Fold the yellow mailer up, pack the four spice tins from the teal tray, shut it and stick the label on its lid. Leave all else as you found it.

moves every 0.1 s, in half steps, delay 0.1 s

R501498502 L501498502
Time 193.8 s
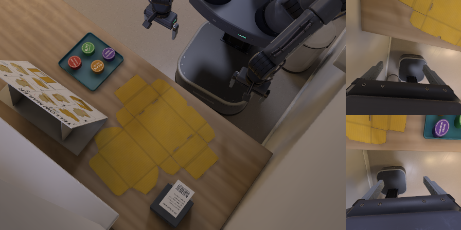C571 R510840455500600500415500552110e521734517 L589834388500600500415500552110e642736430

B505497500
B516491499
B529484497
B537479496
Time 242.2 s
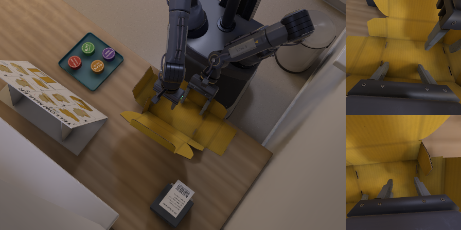C571 R516869389492599489417500556058e527789470 L542874386460569440416500555080e624783429

R498532501
R498528501
R499524503
hold
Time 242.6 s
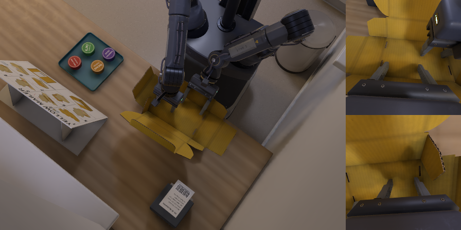C571 R516876389492599488417500556058e527790468 L542874387460569440416500555080e623783429

hold
L505500497507500496460
L509478495511500496460
L507456491510502497460
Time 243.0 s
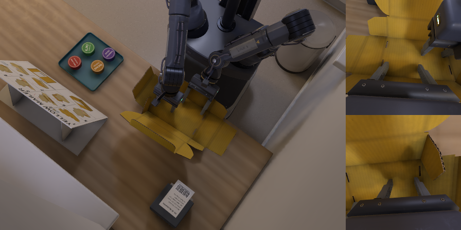C571 R516876389492599488417500556058e527790469 L543874386461571441416500555080e624783430

L509448495508502498500
L517448497512500497460
L523452503517500494460
L524454504519502493460
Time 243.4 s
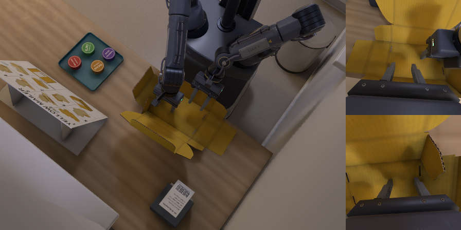C571 R516876389492599488417500556058e527790469 L545864385462576447417497555043e633782434

L526456505520502495471
L534470505522502494500
L542482503524502493500
L545486501524502493500
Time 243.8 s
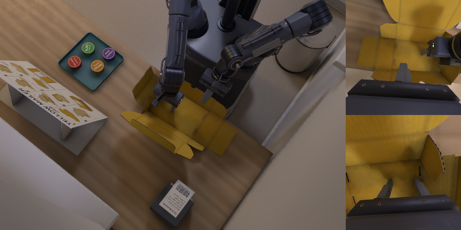C571 R516876389492599488417500556058e527790469 L552855386465585460417492555000e640782439

L548488502526504493500
L573498501538506489500
L594512502546508487500
L594530502545508489500
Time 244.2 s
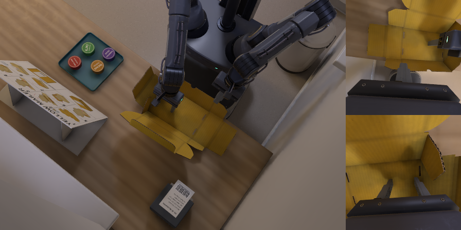C571 R516876389492599488417500556058e527790469 L567853386471595485418484555000e644783442

L576552503537506492500
L542580500521504492500
L512590497507502496500
L488550479503500501500
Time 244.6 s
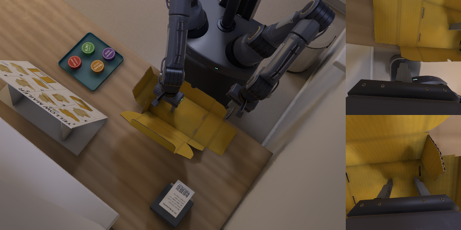C571 R516876389492599488417500556058e527790469 L580867387476597508420475554000e641783439

L472502461503498505500
L458474457504498507500
L450470467505500509500
L440474482505500509500
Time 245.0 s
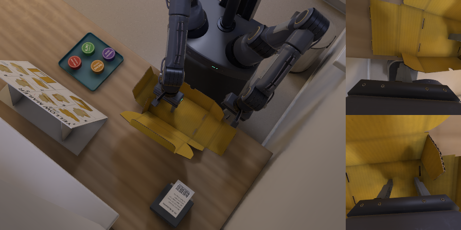C571 R516876389492599488417500556058e527790469 L573867379472595511420471553000e636784431

L433480493506500510500
L432492508505500509500
L435502516503500505500
L438508525
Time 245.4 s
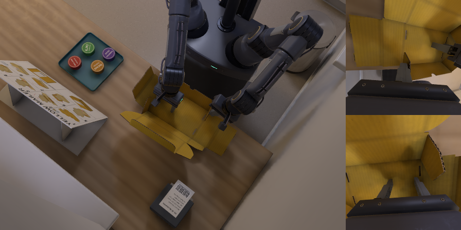C571 R516876389492599488417500556058e527790469 L559864378466593515422464551000e631785424

L442512532499500503500
L455514546
L470514551
L486508534
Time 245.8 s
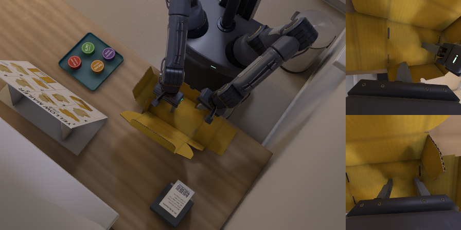C571 R516876389492599488417500556058e527790469 L548867386465593515423463551000e626786423

L499494510
L517456494
L531422481
L530426449493498504500
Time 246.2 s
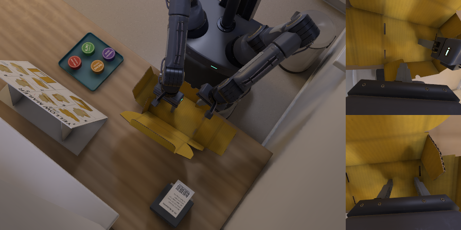C571 R516876389492599488417500556058e527790469 L550861388465592515423462551000e628785425

L523454418487494505500
L517476396484492508500
L513488385482492509500
L510494384480492510500
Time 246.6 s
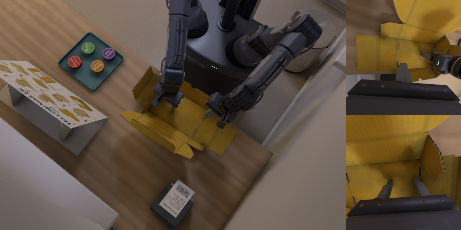C571 R516876389492599488417500556058e527790469 L555852369460591504422464552000e630785425

L510496384480492510500
L512496383480492510500
L508504388481492511500
L494536408486494508500
